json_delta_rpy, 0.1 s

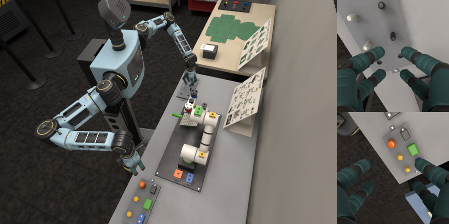R 220 -460 1075, 0 0 -100, 76 -64 0, 58, tips 18 -37 131, 19 37 131, -19 37 131, -19 -37 131. L 366 324 856, 0 0 -100, 87 -49 0, 21, tips 19 19 131, 19 -19 131, -19 -18 131, -19 19 131. Base. Camera 486 -736 1896, -17 58 -80, 98 21 -6

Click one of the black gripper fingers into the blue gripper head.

{"left": {"position": {"x": -0.1, "y": -0.3, "z": -7.1}}}
